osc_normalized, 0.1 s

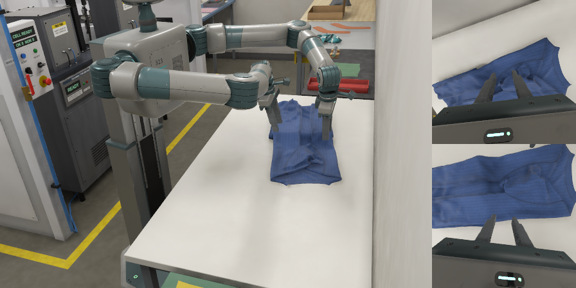R 417 299 947, 15 23 -96, 16 -97 -21, 45. L 622 318 945, -3 21 -98, 16 -97 -21, 45. Base. Camera 1039 -1043 1687, -50 72 -49, 84 54 -7

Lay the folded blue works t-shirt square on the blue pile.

[-0.002, -0.001, 0.001, 0.000, 0.000, 0.000, 0.29, 0.000, 0.000, 0.000, 0.000, 0.000, 0.000, 0.29, 0.010, -0.121, -0.030]
